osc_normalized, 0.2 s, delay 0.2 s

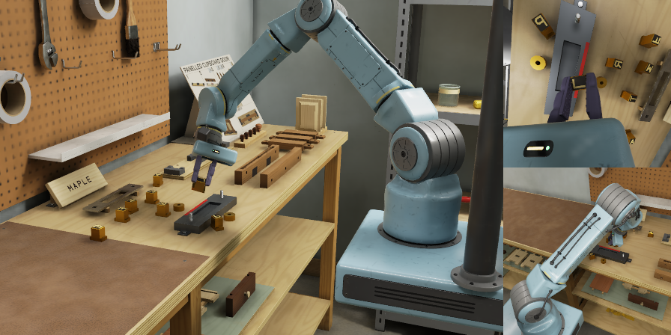R 588 -61 92, 4 53 -85, 86 41 30, 21. Base. Camera -49 1279 551, 33 -90 -28, -94 -35 1

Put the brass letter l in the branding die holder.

[-0.033, 0.050, -0.058, 0.096, 0.186, -0.180, 0.65, 0.000, 0.000, 0.000]
